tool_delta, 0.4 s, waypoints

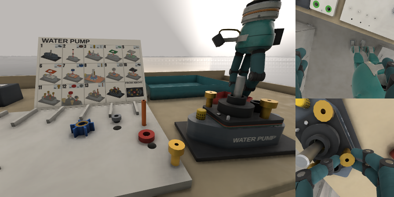R 235 78 302, 1 100 -1, 27 1 96, 17, tips 0 -15 144, 12 18 146, -12 19 146. L -355 -210 -18, 0 100 0, 88 0 48, 126, tips 0 75 145, 12 -74 147, -12 -74 147. Base. Head -29 18. Camera 188, 0 31 95, 100 0 0

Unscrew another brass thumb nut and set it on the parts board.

R500500497499501450485t500508497i500492498m500492498 L500500500 B500500500 E501499
